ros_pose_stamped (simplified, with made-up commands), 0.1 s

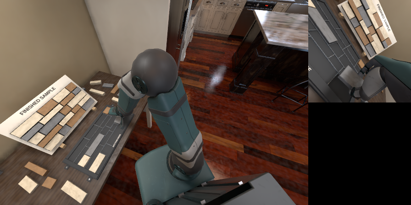R 458 236 903, 22 -17 -96, 63 78 0, 23, tips 16 20 124, 15 72 125, 7 45 63. Base. Camera 10 148 1573, 57 -20 -80, -33 -94 0
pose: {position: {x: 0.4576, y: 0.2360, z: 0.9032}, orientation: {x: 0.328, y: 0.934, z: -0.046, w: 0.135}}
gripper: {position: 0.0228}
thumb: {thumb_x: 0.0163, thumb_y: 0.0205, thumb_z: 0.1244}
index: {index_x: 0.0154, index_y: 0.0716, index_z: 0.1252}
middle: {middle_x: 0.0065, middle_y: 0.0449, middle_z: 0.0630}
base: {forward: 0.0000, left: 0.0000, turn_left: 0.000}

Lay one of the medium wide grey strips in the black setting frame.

pose: {position: {x: 0.4582, y: 0.2203, z: 0.8820}, orientation: {x: 0.340, y: 0.930, z: -0.050, w: 0.134}}
gripper: {position: 0.0077}
thumb: {thumb_x: 0.0170, thumb_y: 0.0384, thumb_z: 0.1205}
index: {index_x: 0.0167, index_y: 0.0540, index_z: 0.1210}
middle: {middle_x: 0.0065, middle_y: 0.0449, middle_z: 0.0629}
base: {forward: 0.0003, left: 0.0000, turn_left: 0.001}
